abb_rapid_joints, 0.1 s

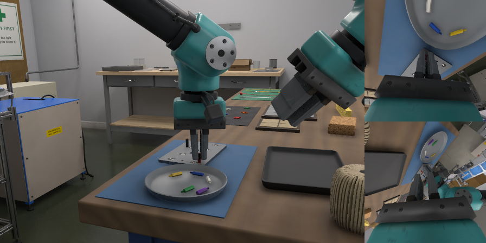R joints 0 45 72 24 73 -63, 693 -192 138, -13 67 -73, -79 38 49, 14. L joints -23 61 73 -23 57 -105, 732 -8 30, 0 0 -100, -62 79 0, 5. Camera 249 -349 224, 77 60 -22, 62 -79 -2
T_ROB_R: MoveAbsJ [-0.2,44.8,71.7,23.6,72.6,-62.7], vmax, fine, tool0;
T_ROB_R: g_MoveTo 13.8;
T_ROB_L: MoveAbsJ [-22.6,61.1,72.6,-22.6,56.5,-105.0], vmax, fine, tool0;
T_ROB_L: g_MoveTo 5.0;

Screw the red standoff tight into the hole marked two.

T_ROB_L: MoveAbsJ [-22.7,61.1,72.8,-22.7,56.3,-131.1], vmax, fine, tool0;
T_ROB_L: g_MoveTo 4.4;
